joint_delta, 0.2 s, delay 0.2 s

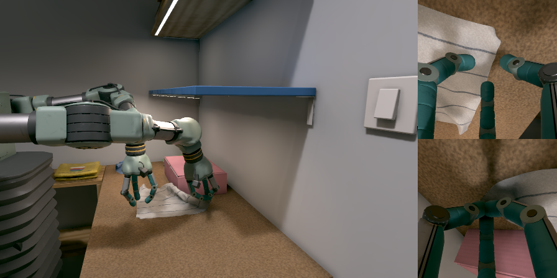R joints 93 9 -106 51 -100 68 69, 714 -41 52, 32 20 -93, -69 72 -8, 0, tips 0 -8 144, 6 0 141, -9 4 143. L joints 101 7 -110 89 -106 87 -81, 498 -17 52, 3 2 -100, -71 -71 -4, 34, tips 0 25 147, 21 -12 147, -21 -12 146. Torso joints 264. Base. Camera 529 -835 385, 23 96 -17, 97 -23 1

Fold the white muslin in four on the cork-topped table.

R499505510491520516472510t500516491i481492486m523488484 L485464500462499497503501t500500500i500500500m500500500 B500500500
